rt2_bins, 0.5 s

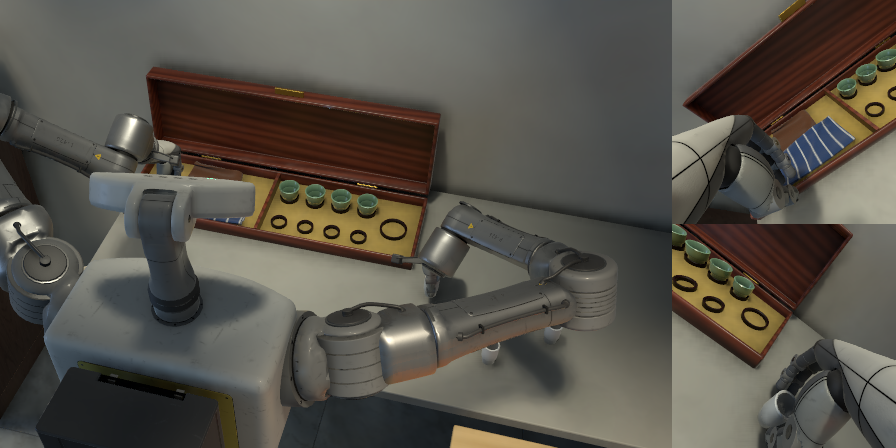R 599 -308 44, 0 0 -100, 100 0 0, 45, tips 14 20 134, 26 81 136, 7 81 135, -11 44 71. L 610 285 163, -9 0 -100, -100 -1 9, 9, tips 17 -38 135, 24 -63 135, 6 -63 136, -11 -64 132. Base. Camera -555 -356 1382, 68 16 -72, 24 -97 2

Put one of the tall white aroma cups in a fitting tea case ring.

0 128 128 128 128 128 128 180 129 134 128 128 121 128 128 121 128 128 128 128 128 128 128 128 128 128 233 128 128 128 128 128 128 128 128 128 128 128 128 128 128 128
